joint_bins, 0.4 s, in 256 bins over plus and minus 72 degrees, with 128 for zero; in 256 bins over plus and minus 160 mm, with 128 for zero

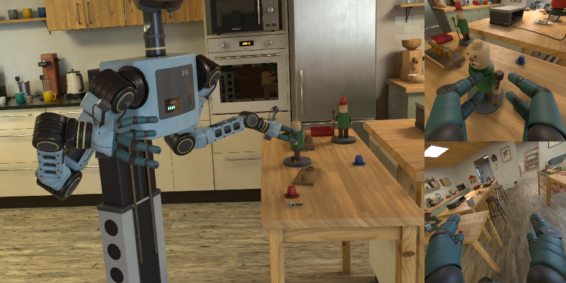R joints -33 15 75 135 -58 88 -121, 285 -363 359, 75 64 -19, 56 -76 -33, 112, tips 19 -66 131, 19 66 131, -19 66 131, -19 -66 131. L joints -29 -4 65 119 27 -36 89, 210 668 136, 50 75 -44, 83 -55 1, 40, tips 19 28 131, 19 -28 131, -19 -27 131, -19 27 131. Torso joints 811. Base. Camera 953 -1235 599, -49 84 -22, 87 49 -7

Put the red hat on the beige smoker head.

128 128 128 128 128 128 128 255 128 128 128 128 128 128 128 128 128 128 128 128 119 121 124 146 123 118 132 105 128 128 128 128 128 128 128 128 128 128 128 128 128 128 128 128
